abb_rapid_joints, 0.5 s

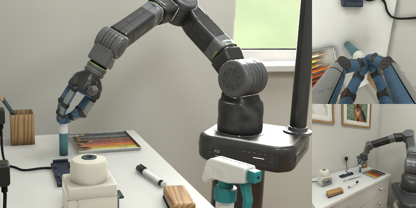R joints -71 -49 -95 115 100 -51 -79, 408 -387 105, 35 -37 -86, -8 -93 37, 0, tips 0 0 143, 9 4 148, 4 14 149, -5 9 145. Camera 1487 440 438, -87 -44 -21, -46 89 3
MoveAbsJ [-70.6,-49.4,-95.1,115.1,99.5,-50.6,-78.7], vmax, fine, tool0;
g_MoveTo 0.0;
Set_thumb [0.0,0.4,142.7];
Set_index [9.1,4.0,148.3];
Set_middle [3.7,13.8,149.4];
Set_ring [-4.8,9.0,145.0];

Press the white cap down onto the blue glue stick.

MoveAbsJ [-67.4,-48.4,-91.0,114.4,102.7,-52.2,-81.4], vmax, fine, tool0;
Set_thumb [0.0,0.2,142.5];
Set_index [-4.3,0.3,140.0];
Set_middle [0.0,-1.9,140.2];
Set_ring [3.7,1.4,140.6];
